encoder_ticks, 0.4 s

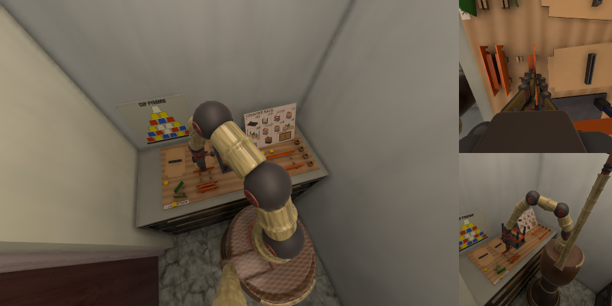R joints -23 33 36 86 0 23 -67, 548 224 96, 1 0 -100, 100 0 1, 2. Torso joints 396. Base. Camera 47 178 1053, 51 -14 -85, -26 -96 0
1782,2421,2461,3032,2048,2314,1291,2,396,0,0,2048

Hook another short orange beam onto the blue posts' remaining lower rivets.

1812,2350,2411,3043,2029,2431,1268,0,397,0,0,2048
